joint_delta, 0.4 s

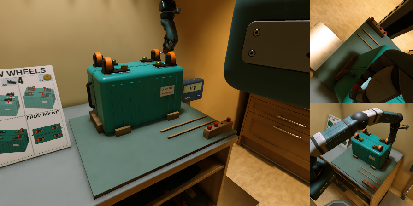R joints 23 69 42 75 166, 687 -276 290, 51 -6 -86, -84 15 -52, 3, tips 16 34 125, 16 60 125, 7 45 63. Torso joints 853. Base. Camera 57 334 399, 69 -60 -41, -65 -76 1

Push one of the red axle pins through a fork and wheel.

R495512487501505497t501510497i502491497m500500500 B500500500
